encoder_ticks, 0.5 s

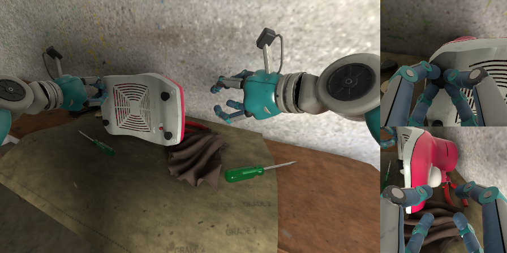R joints 38 1 -34 81 49 -41 107, 516 136 176, 40 85 -34, 55 -51 -66, 40, tips 0 -27 123, 27 0 123, 0 26 123, -27 0 123. L joints 1 4 32 110 44 -44 106, 490 476 144, 97 5 -24, 23 -58 78, 13, tips 0 9 121, 15 0 122, 0 -17 122, -10 0 121. Torso joints 431. Head 26 31. Camera 156 39 327, 77 37 -52, 44 -90 0
2479,2054,1663,2967,2608,1580,3267,40,0,-27,123,27,0,123,0,26,123,-27,0,123,2055,2098,2414,3298,2546,1543,3259,13,0,9,121,15,0,122,0,-17,122,-10,0,121,431,2344,2406

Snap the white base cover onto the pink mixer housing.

2482,2053,1664,2960,2614,1582,3262,39,0,-26,123,26,0,122,0,27,123,-27,0,123,2087,2099,2409,3260,2533,1553,3259,0,0,-16,101,-26,-2,85,0,25,83,28,-2,83,431,2344,2406
